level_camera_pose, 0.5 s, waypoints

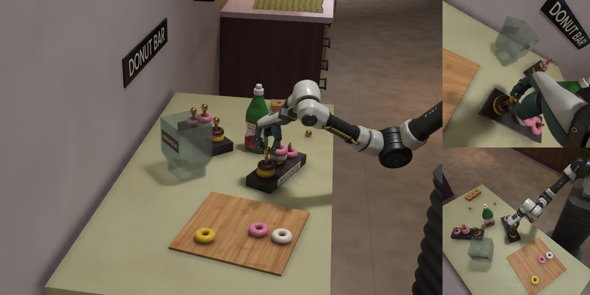R 150 809 1618, -2 100 1, -83 -2 55, 16, tips 15 30 124, 24 60 126, 6 61 125, -10 43 56, -22 42 51. Base. Camera 935, 1 45 89, 100 -1 0
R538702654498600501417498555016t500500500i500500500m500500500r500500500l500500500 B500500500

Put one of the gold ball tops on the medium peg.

R537703655498600501417498555001t502513497i499493498m500496498l501499500
